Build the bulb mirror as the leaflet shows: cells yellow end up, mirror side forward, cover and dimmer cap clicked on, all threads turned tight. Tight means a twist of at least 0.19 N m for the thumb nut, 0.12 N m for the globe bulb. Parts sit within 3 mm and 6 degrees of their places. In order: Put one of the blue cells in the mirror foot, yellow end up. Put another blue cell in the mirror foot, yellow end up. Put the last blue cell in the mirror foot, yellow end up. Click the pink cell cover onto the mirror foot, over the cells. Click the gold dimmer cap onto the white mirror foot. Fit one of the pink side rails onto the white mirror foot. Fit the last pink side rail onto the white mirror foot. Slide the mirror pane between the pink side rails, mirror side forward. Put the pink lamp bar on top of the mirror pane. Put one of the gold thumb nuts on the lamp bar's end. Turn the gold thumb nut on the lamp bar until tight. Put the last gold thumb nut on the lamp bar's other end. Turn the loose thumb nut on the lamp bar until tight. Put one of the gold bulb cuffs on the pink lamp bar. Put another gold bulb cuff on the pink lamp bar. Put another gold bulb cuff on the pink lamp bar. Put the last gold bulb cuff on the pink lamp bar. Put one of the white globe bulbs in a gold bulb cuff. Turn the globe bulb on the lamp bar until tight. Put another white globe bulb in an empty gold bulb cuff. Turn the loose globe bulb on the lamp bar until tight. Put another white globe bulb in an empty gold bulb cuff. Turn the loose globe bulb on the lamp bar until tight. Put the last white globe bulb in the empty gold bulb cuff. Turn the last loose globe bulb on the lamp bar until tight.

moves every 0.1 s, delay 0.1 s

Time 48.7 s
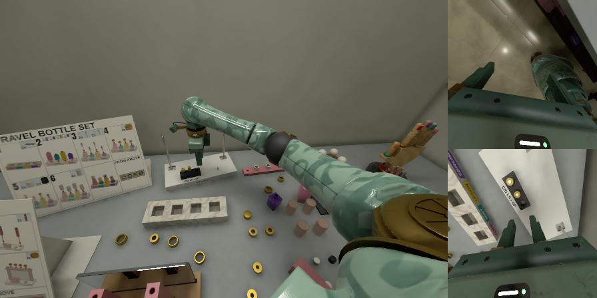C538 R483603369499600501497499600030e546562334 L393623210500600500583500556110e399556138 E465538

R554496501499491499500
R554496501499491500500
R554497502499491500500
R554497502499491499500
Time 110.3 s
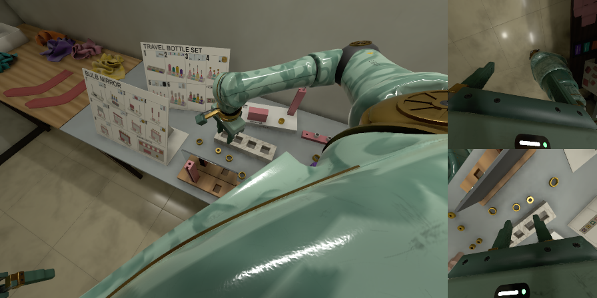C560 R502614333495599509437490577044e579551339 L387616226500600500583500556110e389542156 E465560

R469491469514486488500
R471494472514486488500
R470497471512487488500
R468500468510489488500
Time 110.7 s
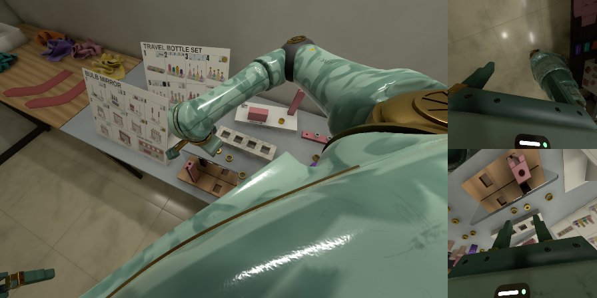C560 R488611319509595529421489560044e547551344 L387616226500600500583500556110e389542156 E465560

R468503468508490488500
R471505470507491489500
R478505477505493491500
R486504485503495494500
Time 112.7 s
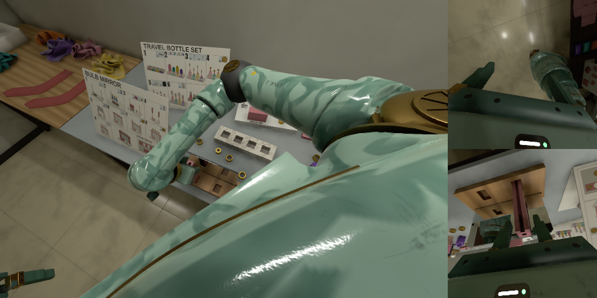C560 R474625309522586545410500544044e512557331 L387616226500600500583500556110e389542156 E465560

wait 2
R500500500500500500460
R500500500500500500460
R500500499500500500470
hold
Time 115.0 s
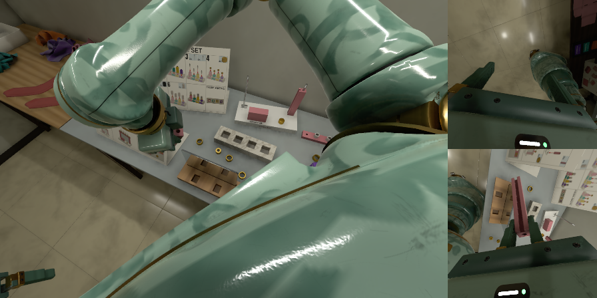C560 R473574309505592538493462592024e521507338 L387616226500600500583500556110e389542156 E465560

R517484528497533519500e548494512
R522493535496533519500e556505514
R525498538496533518500e559511512
R525499539495533517500
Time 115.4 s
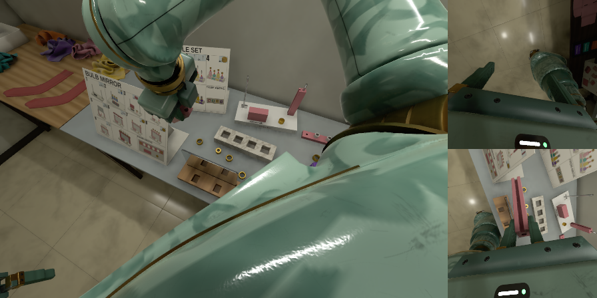C560 R480566321495594533549473583024e542503342 L387616226500600500583500556110e389542156 E465560

R525500539494533517500
R525499540493534517500
R525499540493534516500
R525499540493533516500
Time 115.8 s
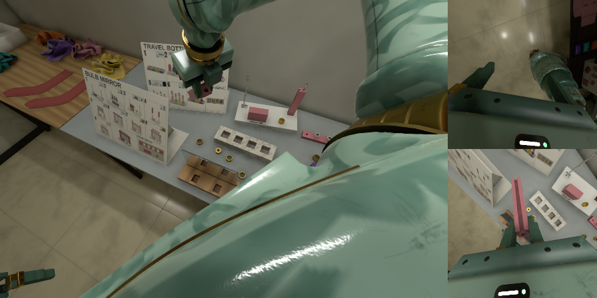C560 R491566338486595529587498549024e568510343 L387616226500600500583500556110e389542156 E465560

R525500539491533515500
R525499539490533514500
R525499540489533514500
R525499540489533515500
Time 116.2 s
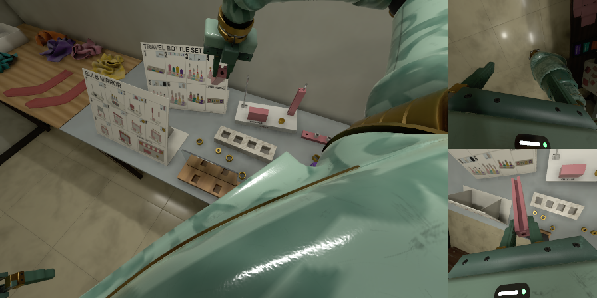C560 R502566356478594525597523498024e586518338 L387616226500600500583500557110e389542156 E465560

R525499540488533514500
R525499540487532513500
R526499541486533512500
R526499540486533512500
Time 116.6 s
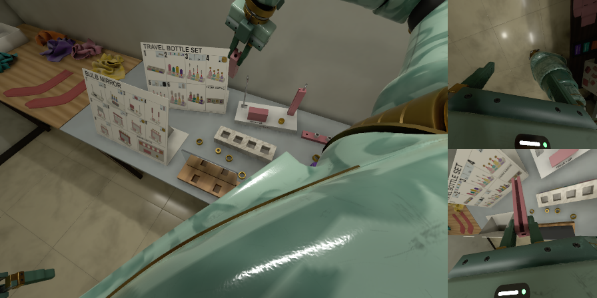C560 R514566373469593520577537448024e596522333 L387616226500600500583500557110e389542156 E465560

R525499540485532511500
R525499540484532511500
R526499540484532510500
R525500539483531510500
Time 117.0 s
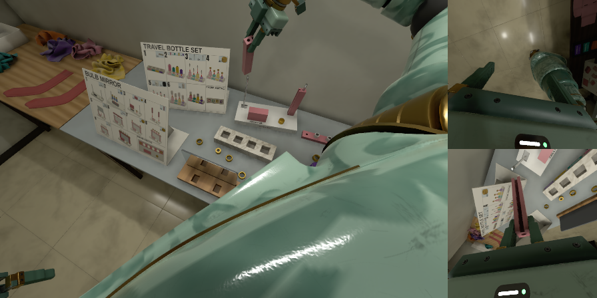C560 R525566390460591514535529411024e598524332 L387616226500600500583500556110e389542156 E465560

R521503533484529509500
R516507525486526507500
R509511514489519505500
R503513505493512504500
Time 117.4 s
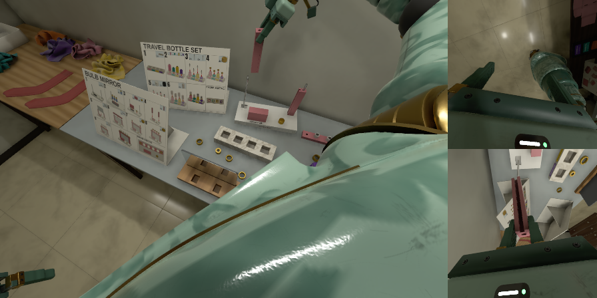C560 R535567405453588511490507401024e594524335 L387616226500600500583500556110e389542156 E465560

R501508501497507502500
R500502499
hold
hold
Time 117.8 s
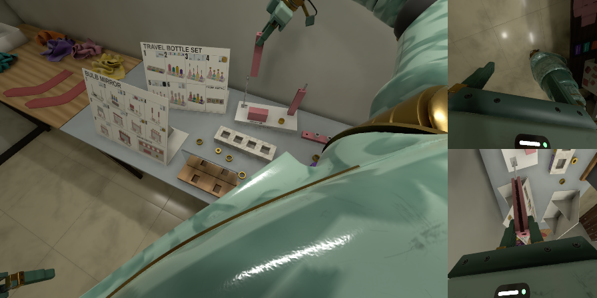C560 R535571406451587511477499403024e593525335 L387616226500600500583500556110e389542156 E465560

hold
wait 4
R498499500
R496500501
R495501501
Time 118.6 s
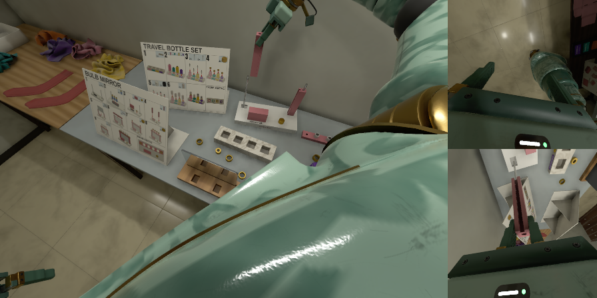C560 R535571406451587511478499403024e593525335 L387616226500600500583500556110e389542156 E465560

R495502501500500501500
R496501502
R496501502
R495501501
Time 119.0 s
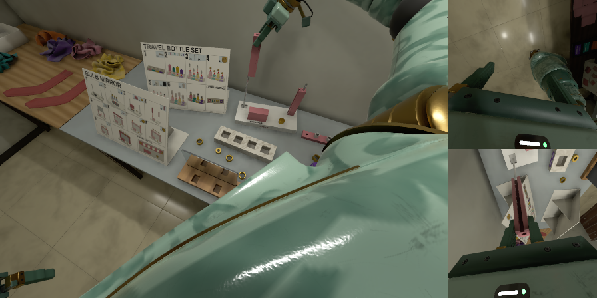C560 R533572407450586511478499403024e592526336 L387616226500600500583500556110e389542156 E465560

R495501501e497496503
R495501501
R497502501500501501500
R500505500
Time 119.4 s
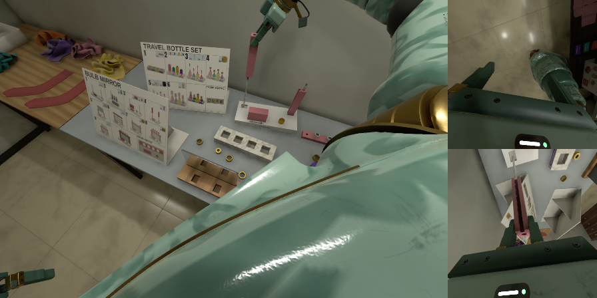C560 R530572408450586511478499403024e590525337 L387616226500600500583500556110e389542156 E465560

R501505500
R500499500
hold
hold
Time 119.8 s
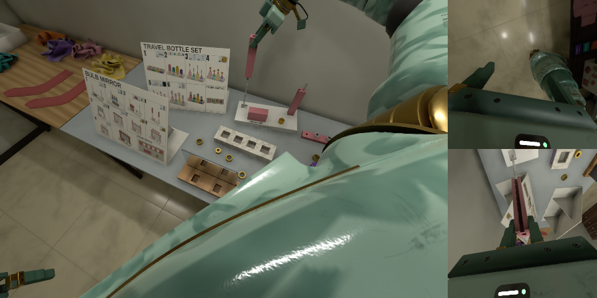C560 R530573408450586511477499403024e590525337 L387616226500600500583500557110e389542156 E465560

hold
hold
hold
hold
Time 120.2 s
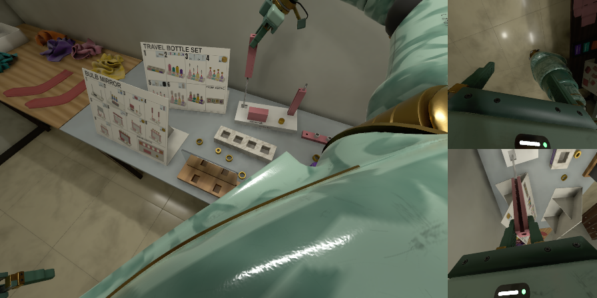C560 R530573408450586511477499403024e590525337 L387616226500600500583500556110e389542156 E465560

R500499499
R500498499500501499500
R501500499
R500503499
R500505499
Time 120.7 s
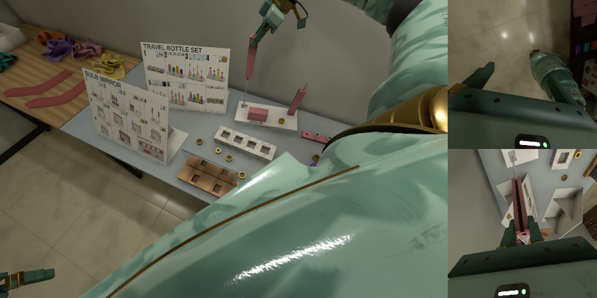C560 R530573408451586511476499403024e590525337 L387616226500600500583500556110e389542156 E465560

R500500500
hold
hold
hold
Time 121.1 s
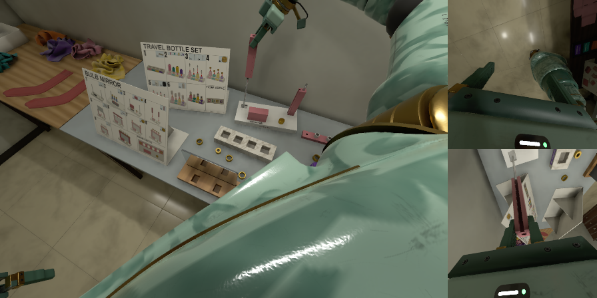C560 R530573408451586511476499403024e590525337 L387616226500600500583500556110e389542155 E465560

hold
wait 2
R501500500
R501500501
hold
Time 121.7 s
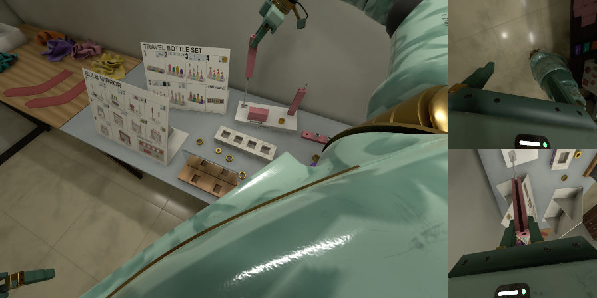C560 R530573408451586511476499403024e590525337 L387616226500600500583500556110e389542156 E465560

R499500500
R498499498
R500499497
R502499497
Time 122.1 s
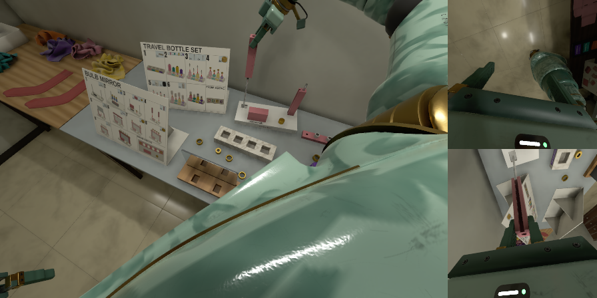C560 R530574408451586512476499403024e590525337 L387616226500600500583500556110e389542155 E465560

R503499498
R502500500
R501500502
R499500502
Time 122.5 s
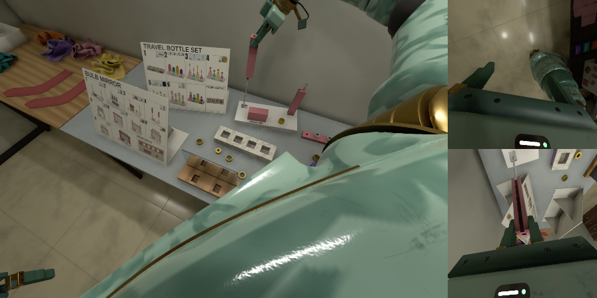C560 R531573408451586511476499403024e590525337 L387616226500600500583500557110e389542156 E465560

R497500501
R497500499
R498500497
R500501497
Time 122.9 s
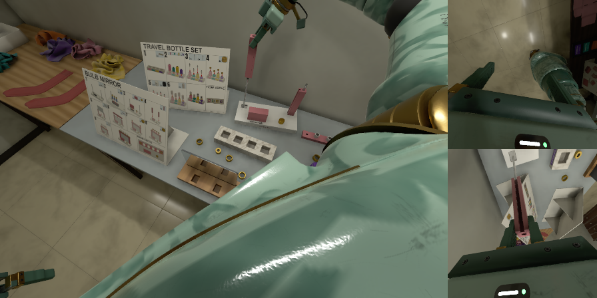C560 R530574408451586511476499403024e590525337 L387616226500600500583500556110e389542155 E465560

R501503498
R501505499
R501505500
R501503500
